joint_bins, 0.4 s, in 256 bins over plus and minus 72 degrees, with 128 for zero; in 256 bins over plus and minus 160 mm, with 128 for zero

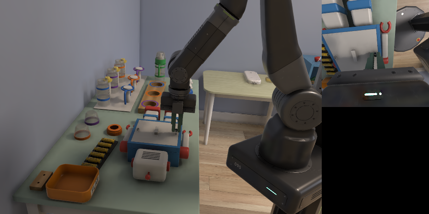R joints 39 31 115 0 34 -90, 279 -264 102, 0 0 -100, -77 63 0, 8. Torso joints 430. Base. Camera 776 386 585, -49 -75 -45, -85 53 4

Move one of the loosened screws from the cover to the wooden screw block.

126 124 124 129 135 134 12 128 128 128 128
